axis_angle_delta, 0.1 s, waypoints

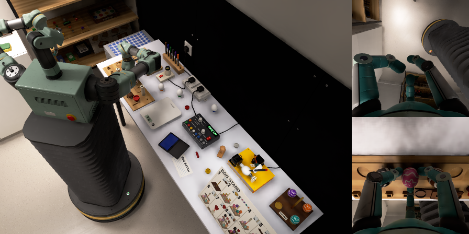R 537 -110 36, 0 0 -100, -97 -26 0, 37, tips 0 -26 146, 22 13 147, -23 14 147. L 419 301 267, 0 0 -100, -1 -100 0, 10, tips 0 0 147, 16 -10 109, -16 -10 108. Base. Camera -676 -668 1362, 57 12 -81, 19 -98 0

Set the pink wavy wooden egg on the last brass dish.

right position: 0.0 0.0 0.0; rotation: -0.43 -0.90 0.03 0.5; gripper: 2.1; thumb: 0.0 0.5 -0.2; index: -0.8 -0.4 -0.3; middle: 0.7 -0.5 -0.3
left position: 0.0 0.0 0.0; rotation: 0.61 0.22 0.76 0.5; gripper: 1.0; thumb: 0.0 0.0 0.0; index: 0.0 0.0 0.0; middle: 0.0 0.0 0.0
base: 0.0 0.0 0.0
